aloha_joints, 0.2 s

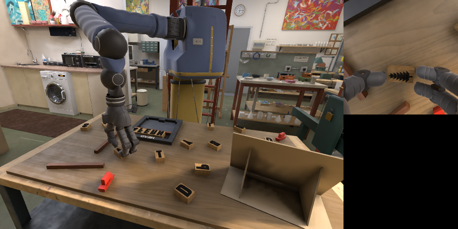R joints 92 60 -110 86 -73 2 83, 768 -575 919, -1 0 -100, 84 54 -1, 46, tips 0 -35 159, 15 34 160, -15 34 161. Torso joints 808. Base. Camera 1318 -522 1266, -90 23 -36, 24 97 3
[1.605, 1.049, -1.911, 1.498, -1.267, 0.032, 1.447, 0.30, 0.000, -0.035, 0.159, 0.015, 0.034, 0.160, -0.015, 0.034, 0.161, 0.808, 0.000, 0.000, 0.000]

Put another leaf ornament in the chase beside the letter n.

[1.599, 1.048, -1.911, 1.494, -1.261, 0.030, 1.444, 0.25, 0.000, -0.032, 0.159, 0.015, 0.029, 0.160, -0.015, 0.029, 0.161, 0.808, 0.000, 0.000, 0.000]
